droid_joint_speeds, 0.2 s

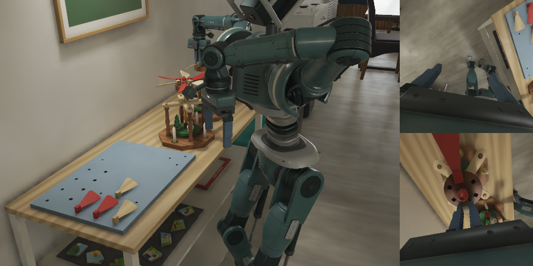R joints 75 126 -89 57 -72 86 74, -7 -772 1054, 6 4 -100, -60 80 -1, 14. L joints -17 127 33 127 -55 77 -131, 329 256 1158, 0 0 -100, 0 -100 0, 110. Torso joints 464. Base. Camera 707 1144 1613, -31 -85 -42, -93 36 -3

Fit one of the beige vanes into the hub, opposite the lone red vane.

[0.10, -0.01, -0.06, 0.00, -0.06, -0.01, 0.00, 1.00, 0.00, 0.01, 0.01, 0.00, 0.01, 0.00, 0.01, 0.00, 0.000, 0.000, 0.000, 0.00]
